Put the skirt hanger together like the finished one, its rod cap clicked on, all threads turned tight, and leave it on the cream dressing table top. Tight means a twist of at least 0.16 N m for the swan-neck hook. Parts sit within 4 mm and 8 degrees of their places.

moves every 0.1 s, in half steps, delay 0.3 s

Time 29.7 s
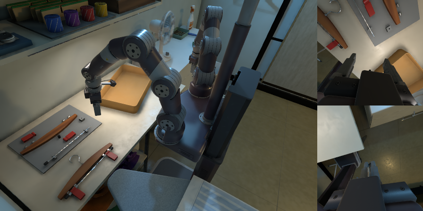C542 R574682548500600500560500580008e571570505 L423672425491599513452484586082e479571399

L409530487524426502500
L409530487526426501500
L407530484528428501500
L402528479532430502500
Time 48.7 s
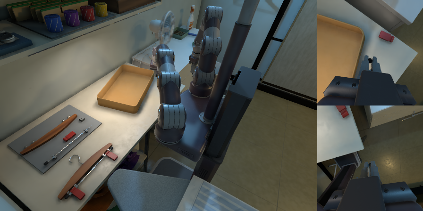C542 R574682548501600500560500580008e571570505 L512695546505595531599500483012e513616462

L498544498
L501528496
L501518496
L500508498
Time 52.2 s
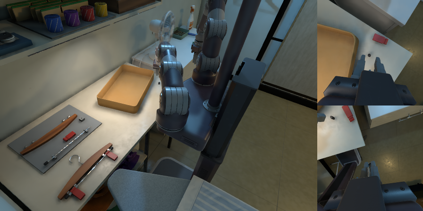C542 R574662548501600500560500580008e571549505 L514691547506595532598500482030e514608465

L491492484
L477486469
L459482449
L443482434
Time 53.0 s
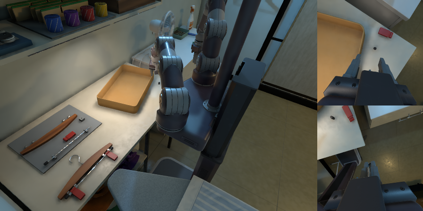C542 R574661548500600500560500580008e571549505 L504688535506594533598500482054e507591459

L412500416493508505500
L412498414493508505500
L412498414493506505500
L414500417493506505500
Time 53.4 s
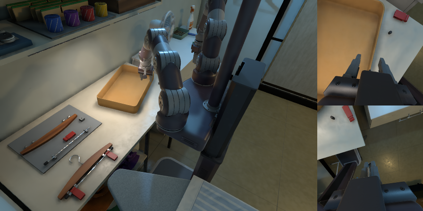C542 R574661548500600500560500580008e571549505 L483688516505596529597502478054e496583452

L412500416493506507500
L412500416493508507500
L412498416493508505500
L412498416493506505500
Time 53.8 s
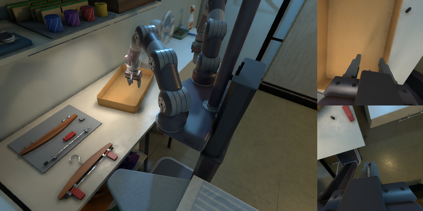C542 R574661548500600500560500580008e571549505 L466688500503597525596504473054e485579444

L412500416493506507500
L410500416493506507500
L410498416493508507500
L412500418495508507500
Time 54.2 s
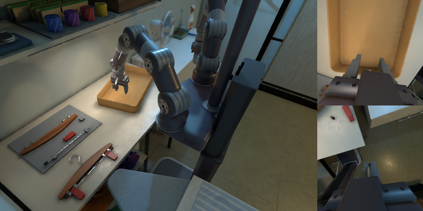C542 R574661548500600500560500580008e571549505 L447688483501598521595506468054e474578435

L410502418495506507500
L407506419493506507500
L407510421493506507500
L407514423495506507500
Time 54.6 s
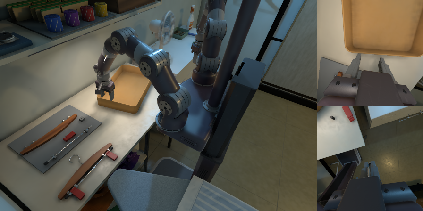C542 R574661548500600500560500580008e571549505 L428688465498598517592508463054e464579425

L405516423495506507500
L407516423495508507500
L406516425495508507500
L406516425495506507500
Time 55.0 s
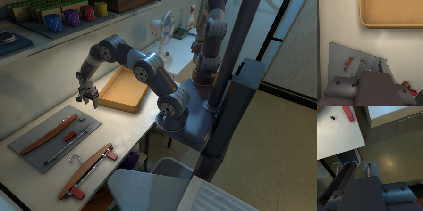C542 R574661548500600500560500580008e571549505 L406691447495599513590510457054e454586417

L408518426495506507500
L410520428495506507500
L431528444497506507500
L458536466497504507500
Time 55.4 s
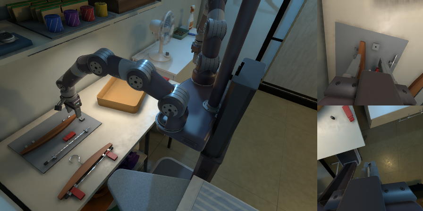C542 R574661548501600500560500580008e571549505 L386695431491599510587512452054e446599408

L479526482
hold
hold
hold
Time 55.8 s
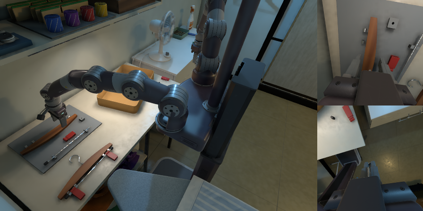C542 R574661548501600500560500580008e571549505 L376701423489599508585514449054e442612404

hold
hold
hold
L500500502
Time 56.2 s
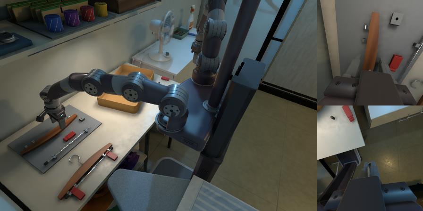C542 R574661548501600500560500580008e571549505 L375701423488599508585514449054e442612404

hold
L502498500
hold
hold
L501514496
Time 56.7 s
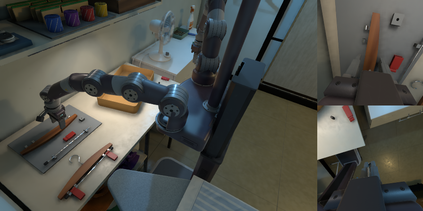C542 R574661548501600500560500580008e571549505 L375702423488599508585514449054e442613404

L501528496500502500500
L500530498
L500522498
L502516498
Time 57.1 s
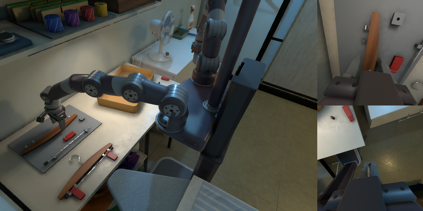C542 R574661548501600500560500580008e571549505 L375706423488599508584514448054e442616404

L502510498
L502506498
hold
hold
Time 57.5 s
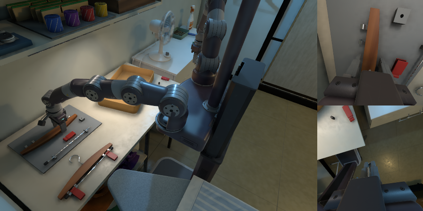C542 R574661548501600500560500580008e571549505 L375709423488599508584514448054e442620404

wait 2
L500498500500500500460
L500498500500500500460
L502498498500500500460
L502498498500500500490
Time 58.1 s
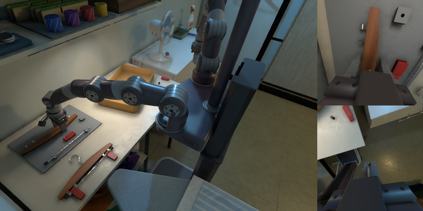C542 R574661548501600500560500580008e571549505 L375709423488599508584514448049e442621404

R486498489497500504500 L503490496500500500490
R458498474494498509500 L505474495500500500490
R427496458489496514500 L509452496
R403496445486494520500 L515430497
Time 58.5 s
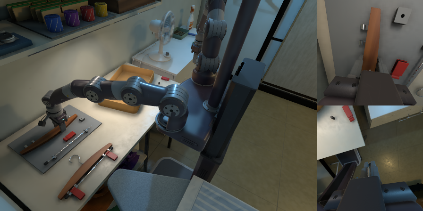C542 R572661547500600499560501580008e570549505 L375709423488599507584514448040e442620404

R392496437483492523500 L533422510500500500500
R390496434481494525500 L559430532
R388494436481494525500 L580446552
R388494436481494525500 L589464566
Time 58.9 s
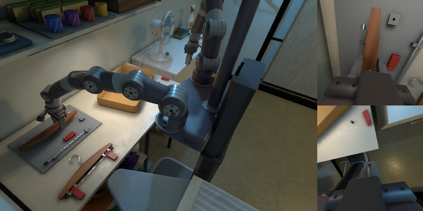C542 R553661537488599490556515581008e565548502 L378696423488599508584515449040e443603404

R388494434481494525500 L592476572
R388492434481494525500 L592480574
R386492434479494525500 L592480572500498498500
R388492436479494525500 L593480570499494496500
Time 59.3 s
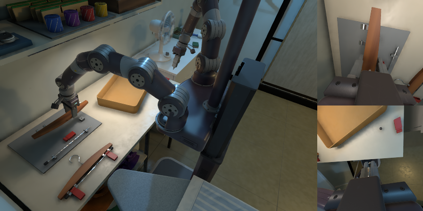C542 R529660523474593476549534580008e557549501 L396688437487599507585515449040e453586412

R390492434479494525500 L586482563499480486500
R388490434479494525500 L575484553497458473500
R388490434479494525500 L567486545499442463500
R388492434479494523500 L563488542501436462500
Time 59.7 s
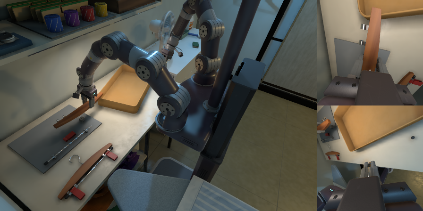C542 R505659509461584461538553576008e547552501 L415684452491599506589511455040e462578421

R397502434484496517500 L564486547507436461500
R407520434492498513500 L566486549511436461500
R426534441 L564484551517436465500
R450540454 L561482552521436465500
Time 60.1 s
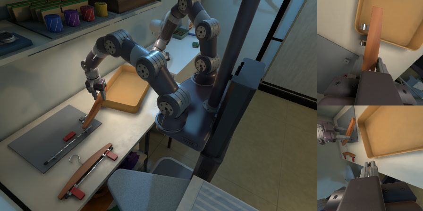C542 R481659496453572449526567569008e534558500 L429682462516598508599484499040e463580425

R475530471 L557482554524436468500
R492514486 L557482556528436471500
L555480555531438473500
L551480552532440480500e523482496
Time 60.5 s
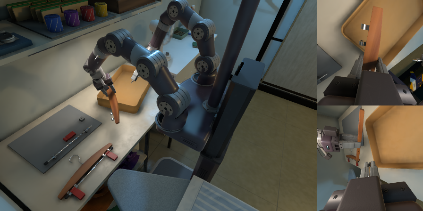C542 R469667486451569448524569568008e524565498 L443678475529588538578455543040e465577424

L536484537525454486500e518490499
L515492515511478494500e506498499
L504498503505494497500e498504500
hold
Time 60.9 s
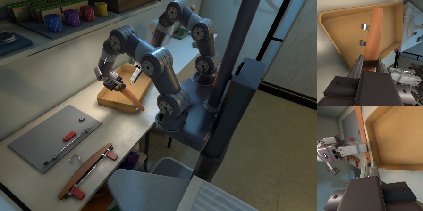C542 R469667486450569448524569568008e524565498 L452675484521575563552437558040e470574423

L500498498
R501500496
R498504491504504501500
R494508489506506501500
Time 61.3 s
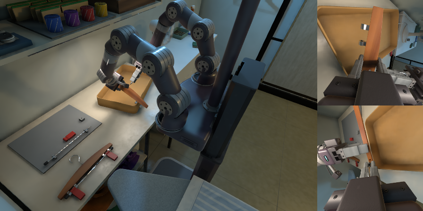C542 R469667486450569448524569568008e524565498 L452675484521574564551436558040e470574423

R494510489
R494508491
R495506493
R497506495
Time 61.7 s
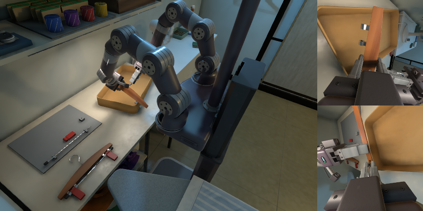C542 R467668484449570451526567569008e523566496 L452675484520574564551436558040e470574423

R497506495
R497504495
hold
R501500496
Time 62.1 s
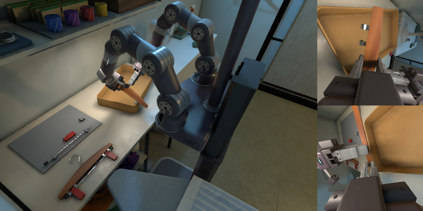C542 R466670483449570451526567569008e521567496 L452675484520574564551436558040e470574423

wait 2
R500500498474534475500
R500500498450568452500
R500502498439582444500
R500502498438584441500
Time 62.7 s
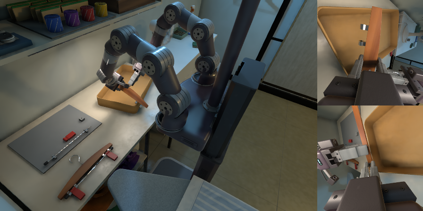C542 R466670483448570451529568567008e521567496 L452675484520574564551436558040e469574423

R502500498438584441500
R503500496440584442500
R501500496440584442500
R501500496440584442500
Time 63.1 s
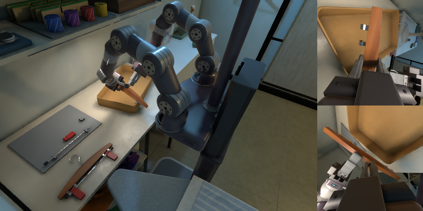C542 R466671483448570450580560501008e519567497 L452675484520574564551436558040e470574423

R501500496440584442500
R500500498440584442500
R501500496439584444500
R501500496441584444500
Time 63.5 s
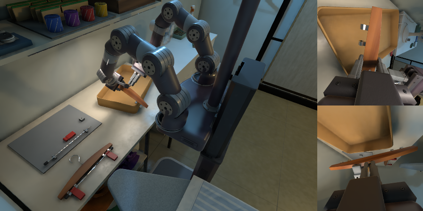C542 R466671483448570451574508433008e518566498 L452675484520574564551436558040e469574423

R501500496440584442500
R501500496440584442500
R501500496440584442500
R500500498440584442500
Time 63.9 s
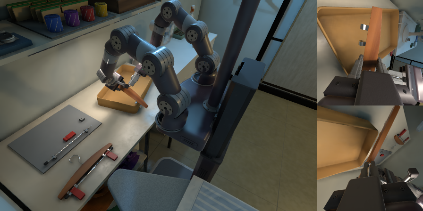C542 R466671482448570451513450414008e517566498 L452675484521574564551436557040e469574423

R500500498440584442500
R501500496440584440500
R499498496440584442500
R498500498445578445500
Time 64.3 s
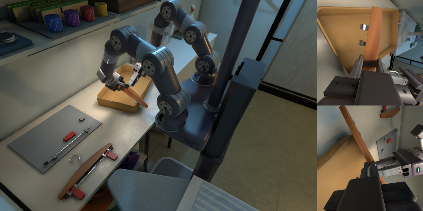C542 R466671482448570451443429459008e516565499 L452675484520574564551436557040e469574423

R500500498466548465500
hold
hold
R501500496500500498500
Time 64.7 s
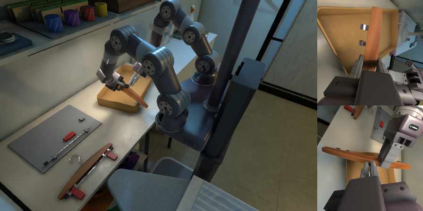C542 R466671482448570451414457528008e516565499 L452675484521574564551436557040e469574423

hold
hold
R502498498502500500540
R504496501506494503540
R507490505526464523540
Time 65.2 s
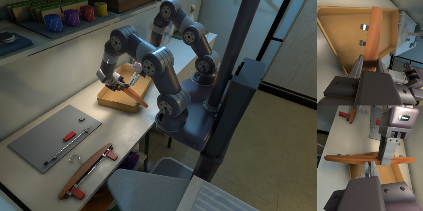C542 R466670482448570451414460532008e516565499 L452675484521574564551436557040e469574423

R510486510550434546524
R509490506561420556500
R504496501561416556500
R500498498561414556500
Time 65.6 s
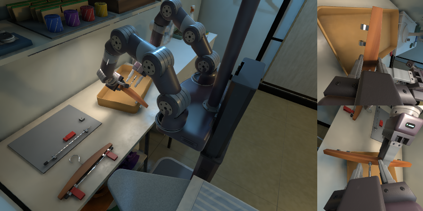C542 R467669484448570451419441501061e518564499 L452675484520574564551436558040e470574423

R500498498560416558500
R502500498560418558500
R502498498560418558500
R502498498561416556500
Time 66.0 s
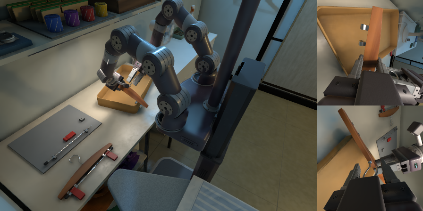C542 R467669484449570451472432432062e519564498 L452675484520574564551436558040e470574423

R502498498562416559500e500502500
R502498498562416559500
R500498498561416556500
R502498498561416556500
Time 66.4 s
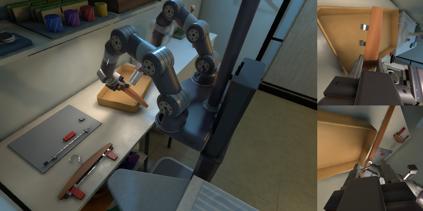C542 R467669484448570451545474415062e520564498 L452675484520574564551436558040e470574423

R502498498560416558500
R502498498560416558500e500504502 Le498502498
R502500498562414559500
R502500498563416557500
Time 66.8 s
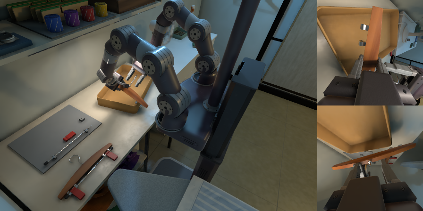C542 R467669484448570451585535460062e521565497 L452675484520574564551436558040e469574423

R500498498561416556500
R502498498561416556500
R502498498560416558500
R502498498560416558500
